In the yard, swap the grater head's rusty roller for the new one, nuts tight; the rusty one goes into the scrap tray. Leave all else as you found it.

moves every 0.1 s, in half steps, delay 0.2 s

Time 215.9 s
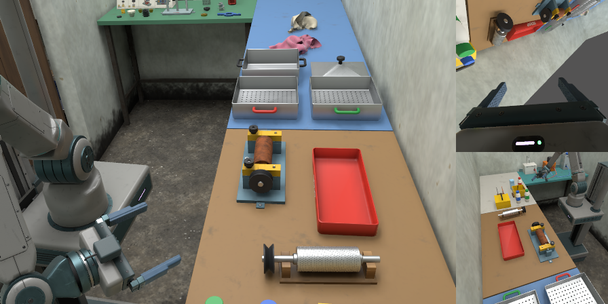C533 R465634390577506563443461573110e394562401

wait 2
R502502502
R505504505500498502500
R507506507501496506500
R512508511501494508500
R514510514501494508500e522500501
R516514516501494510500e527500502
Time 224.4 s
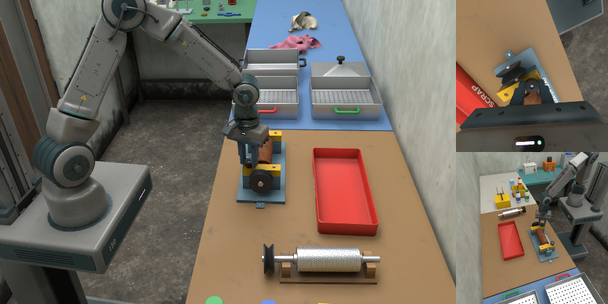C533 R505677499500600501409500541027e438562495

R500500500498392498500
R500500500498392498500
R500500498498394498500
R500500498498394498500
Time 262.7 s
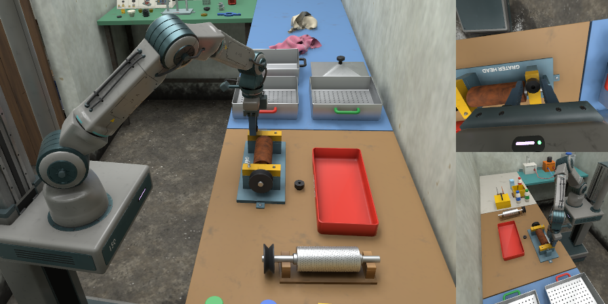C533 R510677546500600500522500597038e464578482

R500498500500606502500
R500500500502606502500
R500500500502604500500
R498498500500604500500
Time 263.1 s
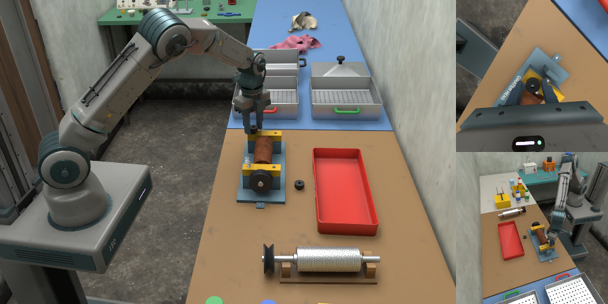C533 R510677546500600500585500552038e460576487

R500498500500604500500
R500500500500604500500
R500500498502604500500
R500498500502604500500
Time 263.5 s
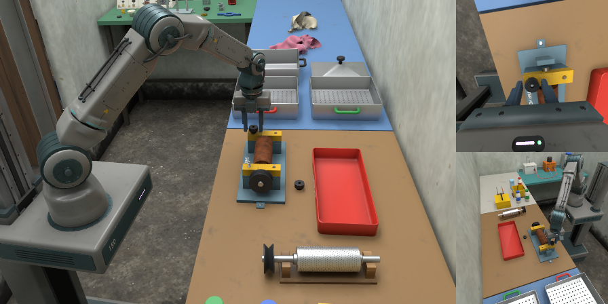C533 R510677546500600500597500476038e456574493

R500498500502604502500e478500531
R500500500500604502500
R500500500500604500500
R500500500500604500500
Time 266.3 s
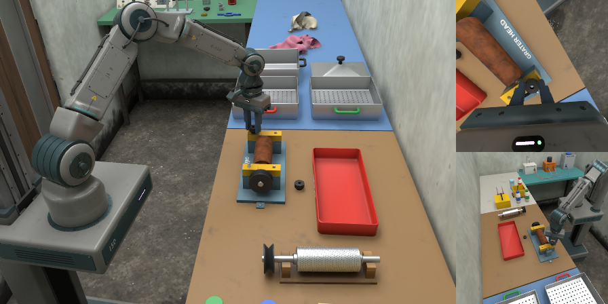C533 R510677546500600500417500556028e437578517

R500500500498396500500
R500500500498396500500
R500500500498396498500
R500500500498394498500e514494482
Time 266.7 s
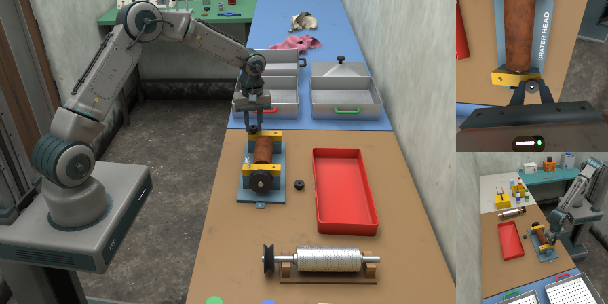C533 R510677546500600501402500482028e441575511

R498500498498394498500
R498500498498396498500
R498500498498396498500
R498500498498396500500
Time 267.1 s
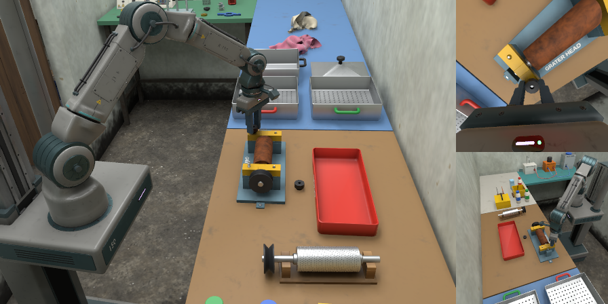C533 R510677546500600500444500417028e445574506

R498500498498394500500
R497500496498394500500
R497500496498396500500
R497500496498396498500
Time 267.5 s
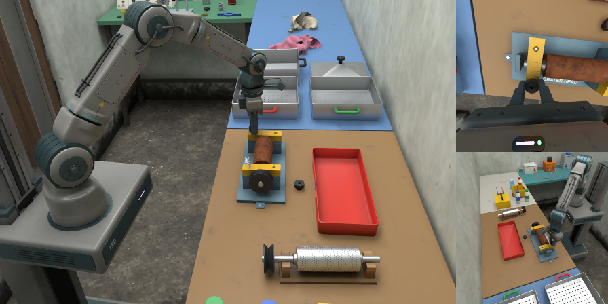C533 R510677546500600500520500402028e449573501

R497502496498396498500
R497502496498396498500
R499502494498396498500
R499502494498394498500
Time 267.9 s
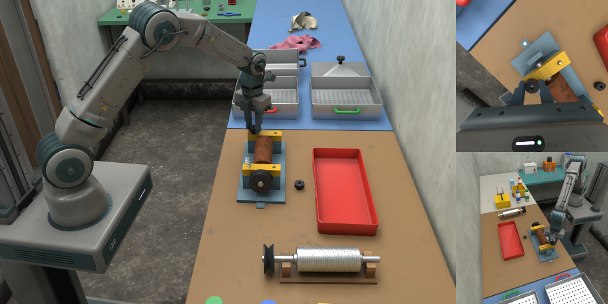C533 R510677546500600501583501445028e454573495

R499502494498394498500
R499502494498396498500
R499502494497396496500
R501502494497396496500
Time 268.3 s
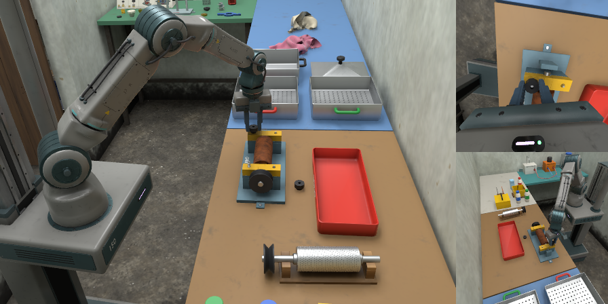C533 R510677546499600501598501521028e458575489

R501502496497396496500
R501502496499396496500
R501502496500396498500
R501502496500396498500
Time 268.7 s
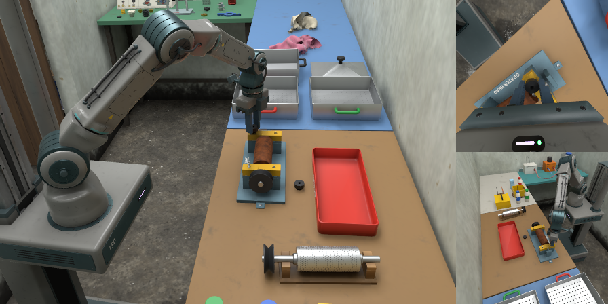C533 R510677546499600500554500584028e463577484

R501502496500394498500
R501502496500394498500e516512482
R501504496500396498500
R501504496500404498500
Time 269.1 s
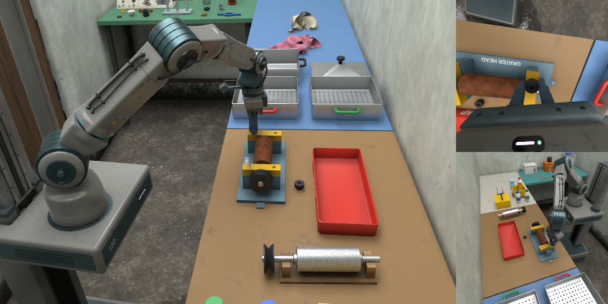C533 R510676546499600500478500598028e467580479

R502504498500440498500
R502504498500478498500
hold
hold
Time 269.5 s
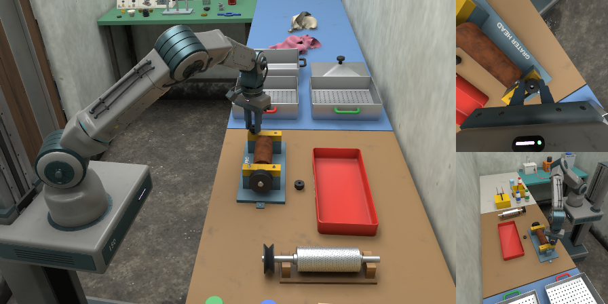C533 R510676546499600500423500564028e470583476

R502504498500502498511
hold
R500502498
R498498500500500500500
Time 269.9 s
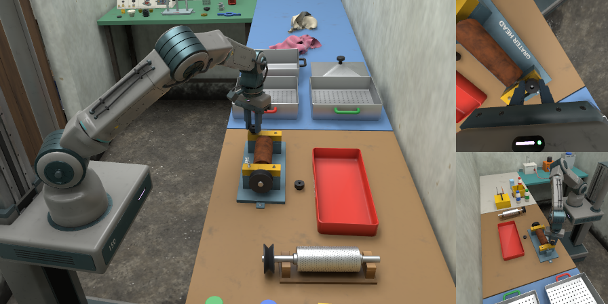C533 R510676546500600500422500563038e471583476

R500498500500508500500
R502500500500544500500
R500500500502582500500
R498500500502602500500
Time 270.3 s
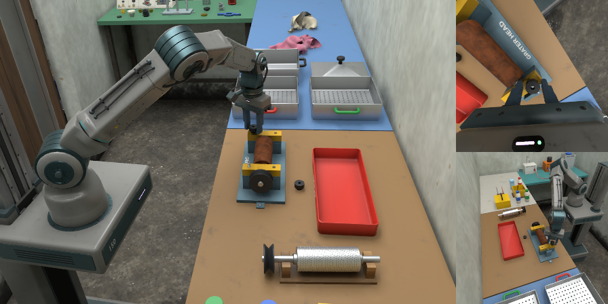C533 R510677546500600500424500565039e470583476

R500500498500606500500
R500498500500604500500
R500498500500604500500
R500500500500604500500
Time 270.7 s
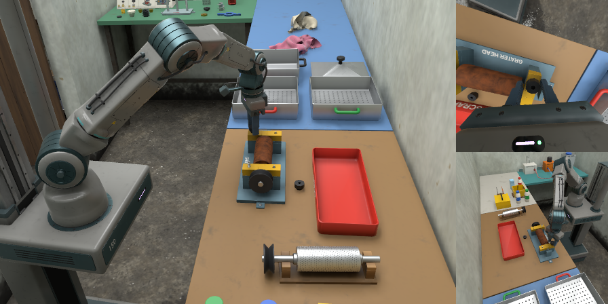C533 R510677546500600500483500599039e466579480

R500500500502604500500
R500498500502604500500
R500498498500606502500
R500500500500606502500
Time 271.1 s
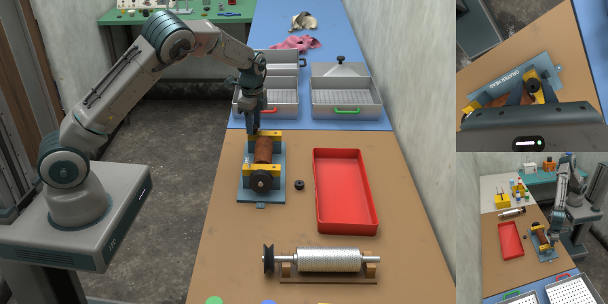C533 R510677546500600500558500582039e462576485

R500500502500604500500
R498500500500604500500
R500500500502604500500
R500500498502604500500
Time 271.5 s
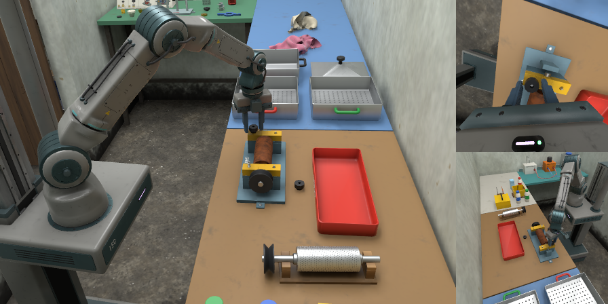C533 R510677546500600500599500516039e458575490

R500498498500604500500
R500498500500604500500
R500500502502604500500
R500500500502604500500
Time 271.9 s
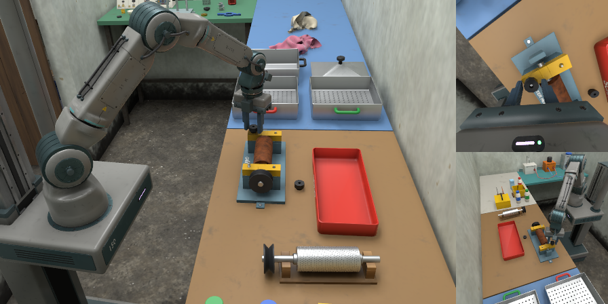C533 R510677546500600500581500441039e453573495

R500498498500604502500
R500498500500606502500
R500500500502606500500
R498500500502604500500
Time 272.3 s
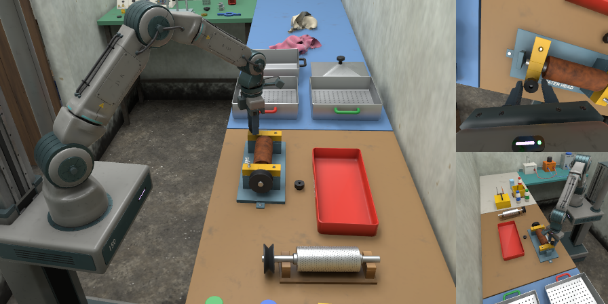C533 R510677546500600500515500401039e449573501

R498500500500604500500
R500500500500604500500e476508532
R500500500502604500500
R500500498502604500500
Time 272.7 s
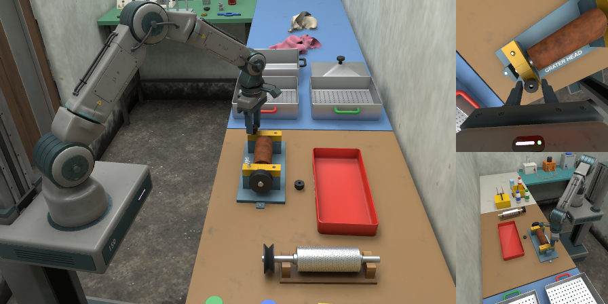C533 R510677546500600500440500420039e445574506

R500500498500604500500
R500500500500604500500
R500498502502604500500
R500500500502604500500
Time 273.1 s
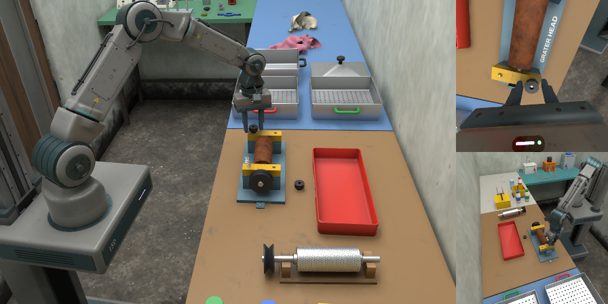C533 R510677545500600500401500486039e440575512

R500500498500598500500
R500500500500562500500
hold
hold
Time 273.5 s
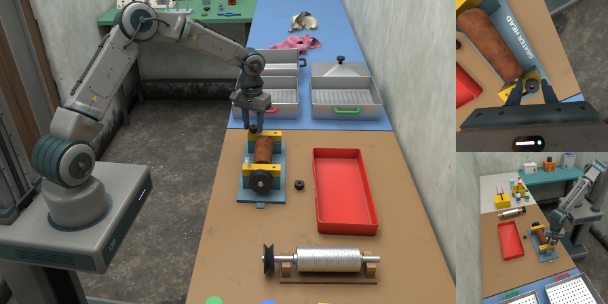C533 R510677546500600500419500559039e437578518

hold
R498500500500500500461
hold
hold
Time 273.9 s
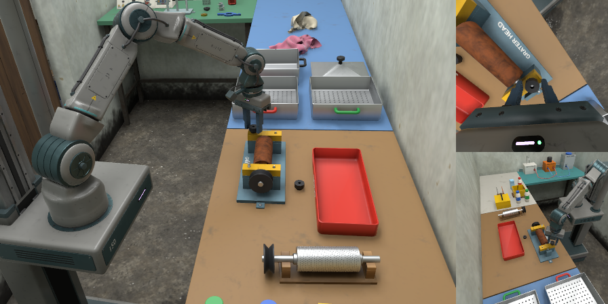C533 R510677546500600500425500567039e436578518

hold
R500500500500492500500
R500500498500456500500
R500500498500416500500
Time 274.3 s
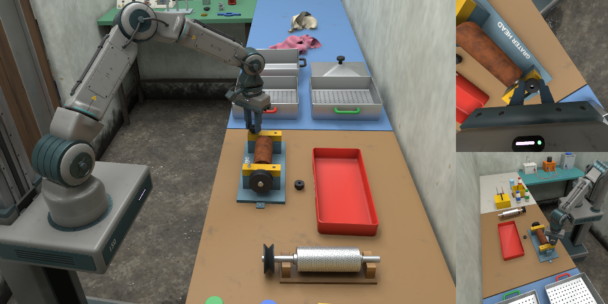C533 R510677546500600500425500566028e436578518

R498500498498398500500
R498500498498396500500
R498500498498396500500
R498500498498394500500
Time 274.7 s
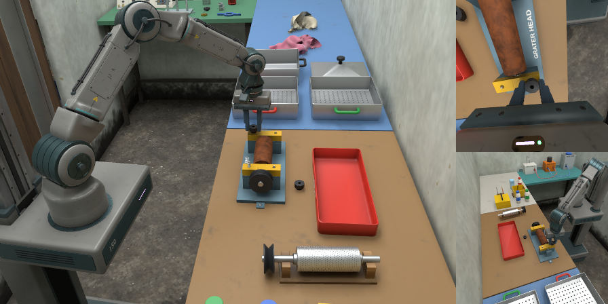C533 R510677546500600500401500511028e439576514

R498500498498394498500
R498502498498396498500
R498502498498396498500
R498502498498394500500e513496480
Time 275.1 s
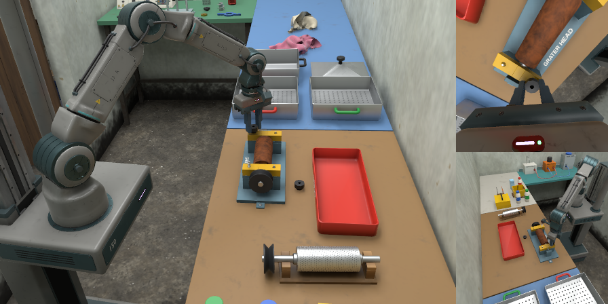C533 R510677546500600500422500437028e443574509

R498502498500394500500
R498502498498394500500
R498502498498394498500
R497502496498396500500
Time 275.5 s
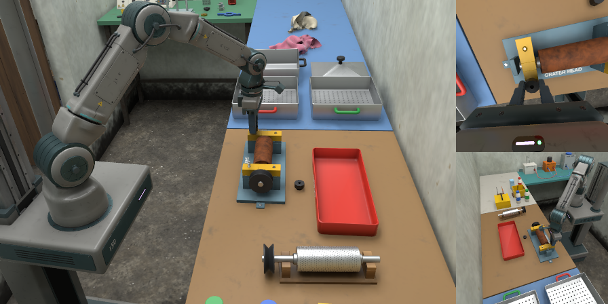C533 R510677546500600500490500401028e447573504

R497502496498396500500
R497502496498394500500
R497502496498394500500
R497502496498394498500
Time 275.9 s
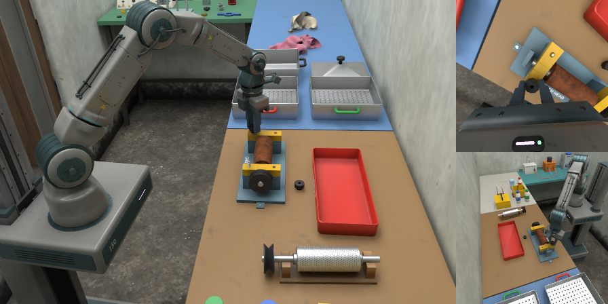C533 R510676546500600501563501423028e451573498

R497502496498394498500
R499502496498396498500
R499502496498396498500
R499502496498394498500
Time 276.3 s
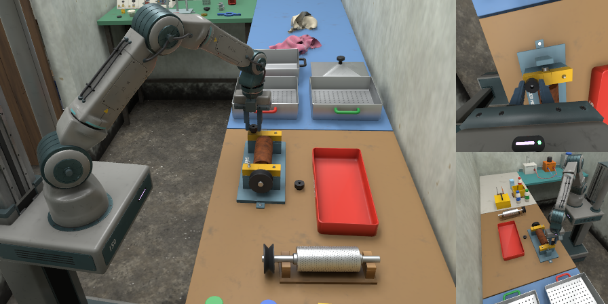C533 R510676546499600501600501491028e456574492

R499502496497394496500
R499502496497396496500
R499502496499396496500
R499504496500394498500
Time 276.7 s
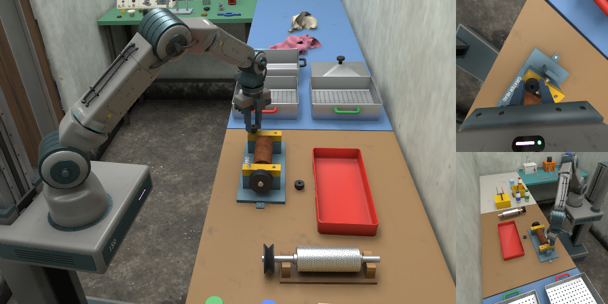C533 R510676546499600500576501564028e460576487

R499504496500394498500
R499504496500394498500
R499504496500396498500
R499504496500396498500
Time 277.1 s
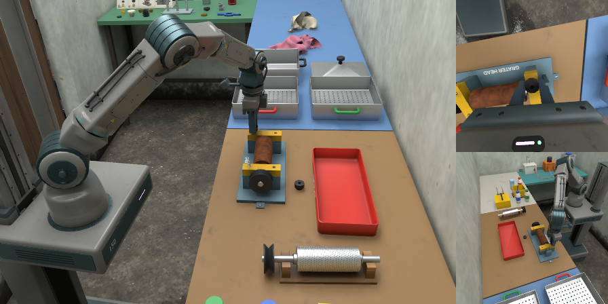C533 R510676546499600500508500600028e465578482

R499504496500394498500
R499504496500402500500
R499504496500438500500
hold
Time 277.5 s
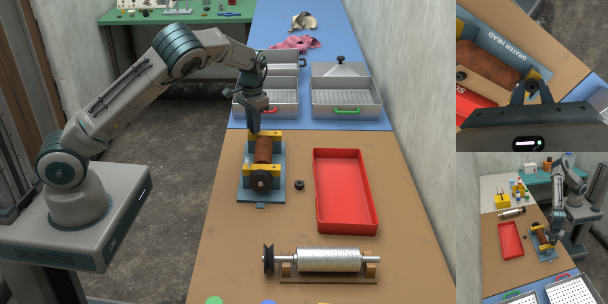C533 R510676546500600500435500576028e469582477

hold
hold
R499504496500500500511
hold
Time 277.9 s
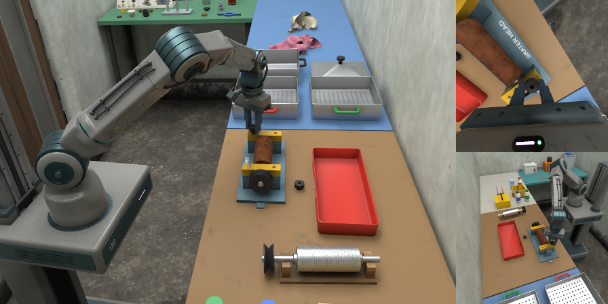C533 R510676546500600500422500563028e471583475

hold
hold
R500500500500524500500
R500500500500566500500
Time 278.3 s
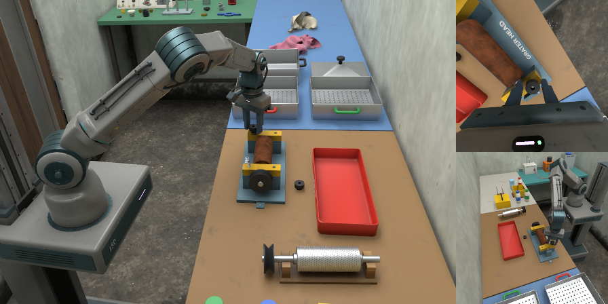C533 R510676546500600500422500563039e471583475

R500498500500596500500
R500498500500604500500
R500500500500604500500
R500500500500604500500
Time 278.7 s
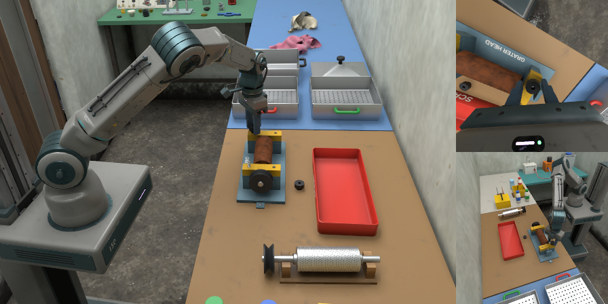C533 R510676546500600500464500593039e468581477

R500498500502604500500
R500498500502604500500
R498500500500604502500
R500500500500604500500e476486532
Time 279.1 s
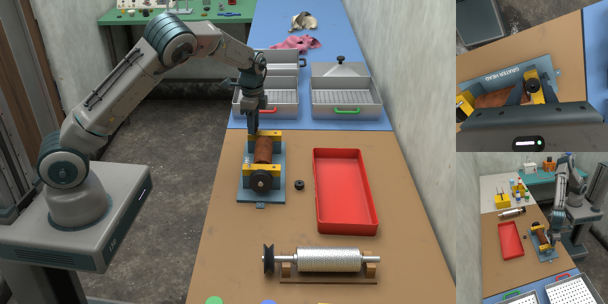C533 R510676546500600500541500591039e464578482

R500500500500606500500
R498498500500606500500
R500498500500604500500
R500500500502604500500
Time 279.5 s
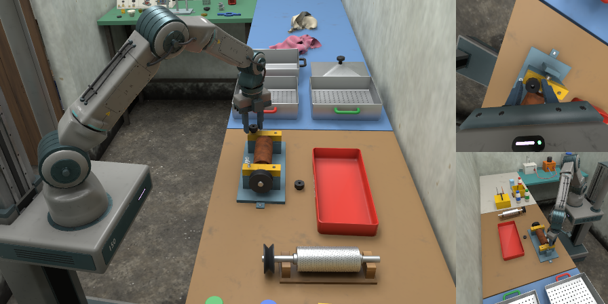C533 R510677546500600500594500535039e459575488

R500500500502604500500
R500498498500604500500
R500498500500604500500
R500500500502604500500
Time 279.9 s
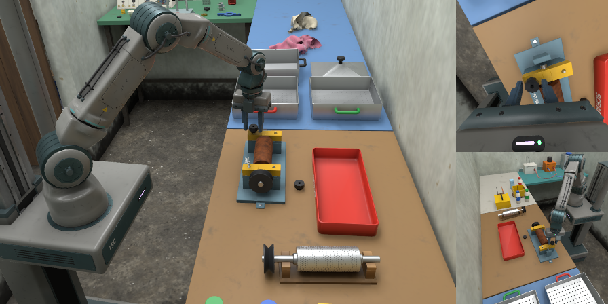C533 R510677546500600500591500458039e455573494

R500500500502604500500
R500500500502604502500
R500500500502604502500
R500500500500606500500
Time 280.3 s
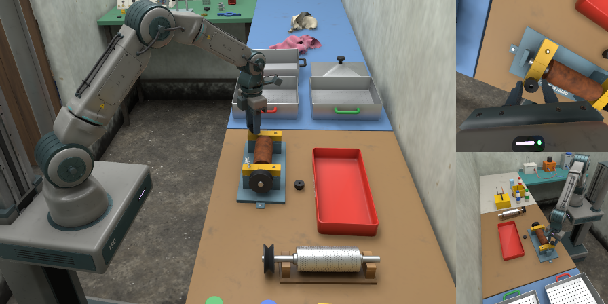C533 R510676546500600500534500406039e450573499

R498500500500606500500
R498498500500604500500
R500498498502604500500
R500500500502604500500
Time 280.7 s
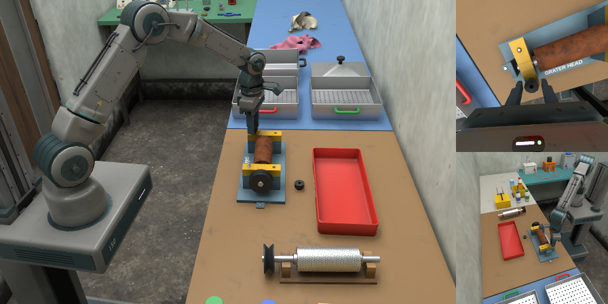C533 R510677546500600500457500410039e446573504

R500500500502604502500
R500500500500604500500e478512531
R500500500500604500500
R498500500502604500500
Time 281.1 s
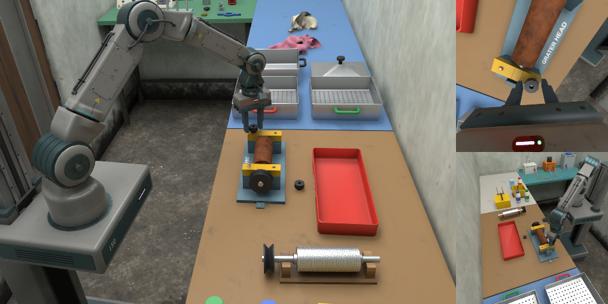C533 R510676546500600500405500467039e443574510

R500498498502604500500
R500500498500604500500
R500500502500582500500
R500500502500540500500
